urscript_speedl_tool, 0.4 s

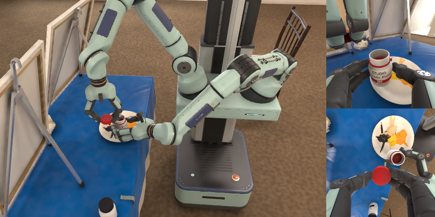R -238 770 835, 1 100 0, 98 -1 20, 40, tips 0 -32 176, 15 31 178, -15 31 178. L -187 864 887, -78 34 53, 56 0 83, 52, tips 0 38 176, 15 -36 178, -15 -37 178. Camera 969, 0 65 76, 100 0 0

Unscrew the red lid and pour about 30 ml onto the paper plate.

speedl(in_tool([-0.088, -0.114, 0.002, 0.00, 0.00, 0.00]), a=5) # right
rq_move(213) # right
set_thumb([0.000, 0.000, 0.000]) # right
set_index([0.000, 0.000, 0.000]) # right
set_middle([0.000, 0.000, 0.000]) # right
speedl(in_tool([0.000, 0.000, 0.000, 0.00, 0.00, 0.00]), a=5) # left
rq_move(192) # left
set_thumb([0.000, 0.000, 0.000]) # left
set_index([0.000, 0.000, 0.000]) # left
set_middle([0.000, 0.000, 0.000]) # left
